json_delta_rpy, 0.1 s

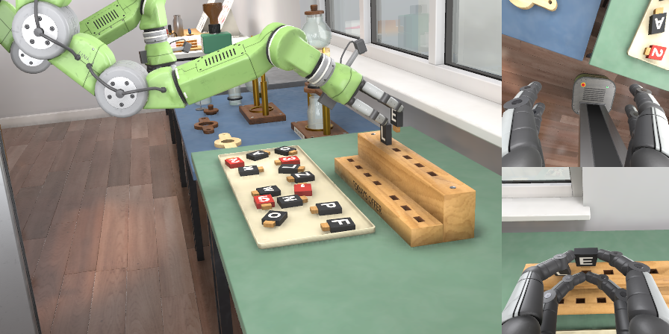R 660 -368 164, 79 -17 -59, -21 -98 2, 30, tips 18 -22 147, 18 25 147, -18 6 142, -18 -6 142. L 346 169 147, 6 -5 -100, 10 -99 5, 126, tips 18 74 147, 18 -74 147, -18 -74 147, -18 74 147. Base. Camera -14 -1406 460, 33 89 -31, 93 -36 -8

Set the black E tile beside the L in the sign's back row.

{"right": {"position": {"x": -0.4, "y": -0.4, "z": 0.0}, "grip": 0.13, "thumb": {"thumb_x": 0.0, "thumb_y": -2.0, "thumb_z": 0.5}, "index": {"index_x": 0.0, "index_y": 2.5, "index_z": 0.5}, "middle": {"middle_x": 0.0, "middle_y": 2.0, "middle_z": 0.5}, "ring": {"ring_x": 0.0, "ring_y": -2.0, "ring_z": 0.5}}}
